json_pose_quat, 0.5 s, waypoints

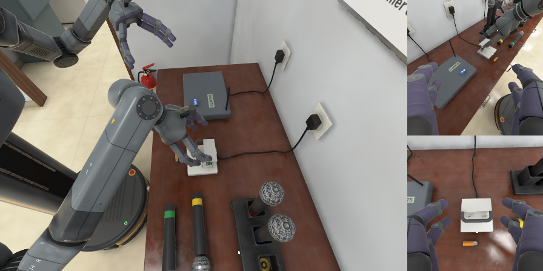R 673 -66 994, 58 0 -81, 0 -100 0, 113, tips 22 -67 176, 22 66 176, -22 66 176, -22 -66 176. L 528 248 1125, 51 -61 -61, -77 -63 -2, 151, tips 22 88 176, 22 -88 176, -22 -88 176, -22 88 176. Camera 661 -380 1517, 4 54 -84, 100 -9 -1
{"right": {"position": [0.673, -0.066, 0.994], "rotation": [0.002, 0.952, 0.000, 0.306], "gripper": 0.113, "thumb": [0.022, -0.067, 0.176], "index": [0.022, 0.066, 0.176], "middle": [-0.022, 0.066, 0.176], "ring": [-0.022, -0.066, 0.176]}, "left": {"position": [0.528, 0.248, 1.125], "rotation": [0.181, 0.808, -0.388, 0.406], "gripper": 0.151, "thumb": [0.022, 0.088, 0.176], "index": [0.022, -0.088, 0.176], "middle": [-0.022, -0.088, 0.176], "ring": [-0.022, 0.088, 0.176]}}

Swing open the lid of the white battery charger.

{"right": {"position": [0.679, -0.068, 0.971], "rotation": [0.001, 0.952, 0.001, 0.306], "gripper": 0.103, "thumb": [0.022, -0.062, 0.176], "index": [0.022, 0.062, 0.176], "middle": [-0.022, 0.062, 0.176], "ring": [-0.022, -0.062, 0.176]}, "left": {"position": [0.528, 0.249, 1.125]}}
